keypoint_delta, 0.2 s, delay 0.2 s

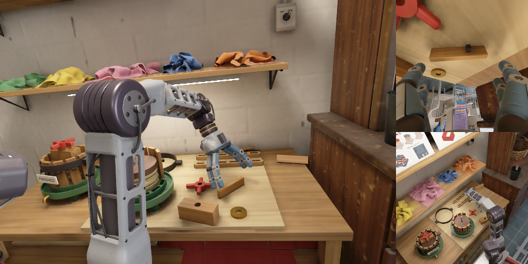R 74 376 683, 38 86 -35, 77 -8 64, 126, tips 18 -74 146, 18 74 146, -18 70 148, -18 -70 148. Base. Camera 458, -3 31 95, 99 11 0

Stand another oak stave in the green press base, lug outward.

R509500502510497502481512515t500510500i500494500m500499498r500502499
